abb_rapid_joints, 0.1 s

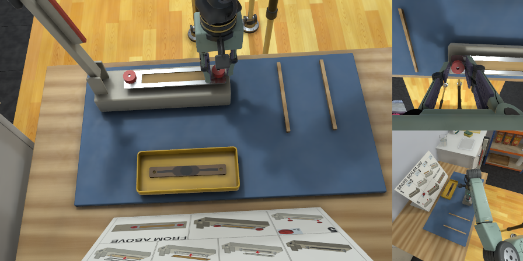R joints -33 111 81 101 67 95 -65, 673 -178 906, 0 0 -100, -10 -100 0, 34. Torso joints 554. Camera 1113 -260 1580, -42 2 -91, 16 98 -6
MoveAbsJ [-32.6,111.4,80.7,100.8,67.2,94.5,-65.3], vmax, fine, tool0;
g_MoveTo 34.0;
Set_torso [554.5];

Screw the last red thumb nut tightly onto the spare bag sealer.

MoveAbsJ [-32.6,111.7,80.9,100.8,67.0,94.3,-95.4], vmax, fine, tool0;
